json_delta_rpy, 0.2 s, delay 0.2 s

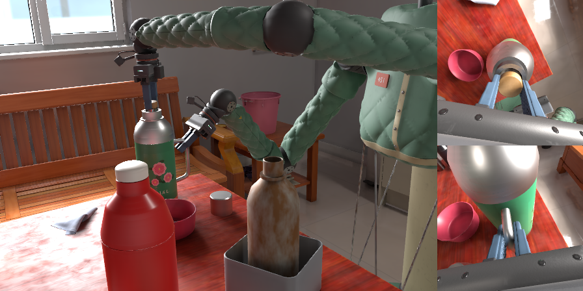R 734 -301 167, 78 8 -62, 9 -100 0, 13. L 820 -294 323, 0 0 -100, -57 -82 0, 36. Base. Camera 1090 975 573, -34 -89 -29, -93 37 -4

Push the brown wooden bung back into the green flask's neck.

{"right": {"position": {"x": -0.4, "y": 0.0, "z": 0.3}, "grip": 0.00}, "left": {"position": {"x": -0.7, "y": 0.6, "z": 0.8}, "grip": 0.00}}
